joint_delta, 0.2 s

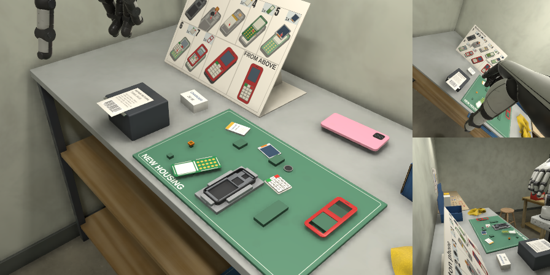R joints -31 -15 104 -40 70 17, 498 205 310, 0 0 -100, 100 0 0, 127, tips 21 -15 175, 27 148 177, 6 118 174, -18 127 174, -40 138 150. Torso joints 386. Camera 104 -418 602, 61 53 -60, 65 -76 -1

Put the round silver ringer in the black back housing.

R500500500500500500470i495500499m503444439r503429424l511413454
